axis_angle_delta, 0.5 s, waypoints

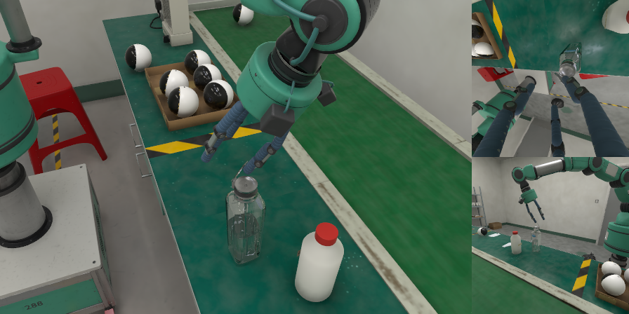R 648 554 270, -36 -28 -89, 69 56 -45, 70. Camera 1111 380 689, -70 28 -66, 36 93 1

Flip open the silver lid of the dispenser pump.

position: -2.7 -2.2 0.3; rotation: -0.66 0.75 0.01 0.2
